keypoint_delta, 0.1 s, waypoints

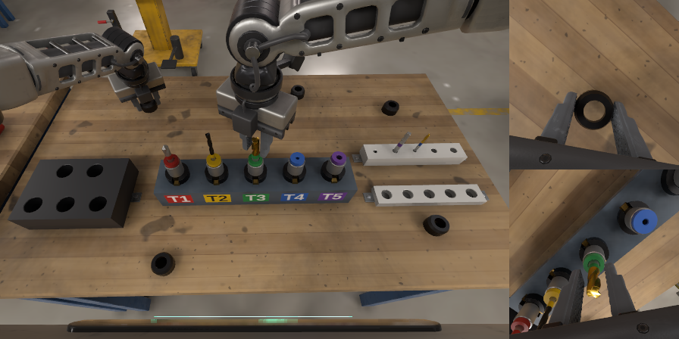R 3 359 282, 0 100 0, 88 0 -48, 26. L -294 478 526, -17 94 30, 87 0 50, 41. Base. Head 0 57. Camera 517, 0 84 54, 100 0 0

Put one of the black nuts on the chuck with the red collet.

R510460500500500500500500500 L520450460491500495509500505 B500500500 E502495
